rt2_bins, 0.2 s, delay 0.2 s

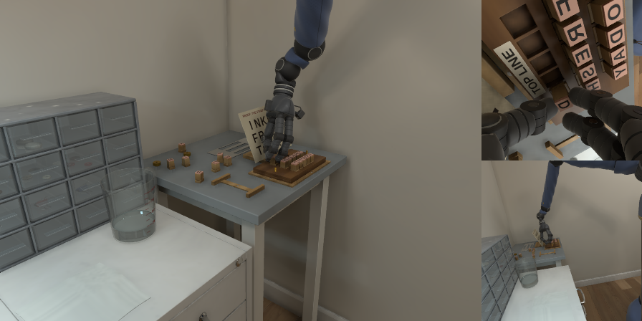R 4 -964 51, 34 33 -88, -6 94 33, 7, tips 0 -15 177, 15 17 178, -15 12 177. Base. Camera 445 -89 409, -34 -87 -36, -93 37 -1

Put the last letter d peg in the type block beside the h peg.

0 128 128 128 128 128 128 245 128 125 129 128 133 129 128 128 128 128 128 128
